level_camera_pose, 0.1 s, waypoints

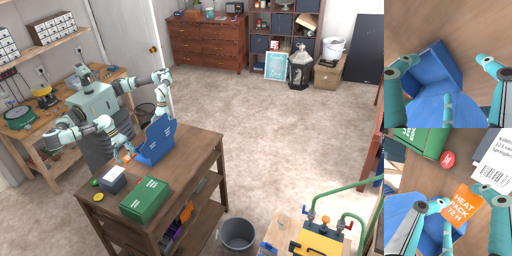R -512 1079 1233, 40 87 -28, -72 49 49, 64, tips 0 -4 144, 49 27 147, -53 29 147. L -342 1101 1514, -14 97 -20, 57 24 79, 114, tips 0 65 147, 56 -32 146, -56 -32 147. Base. Camera 2053, -8 60 80, 99 13 0
R372770558540587472428549549064t500500500i500500500m500500500 L414775629486597480557524579114t500500500i500500500m500500500 B500500500

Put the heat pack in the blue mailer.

R392771583541588474426548546051i492499500m507499500 L415775629487597480556524579114i500500501m501500500
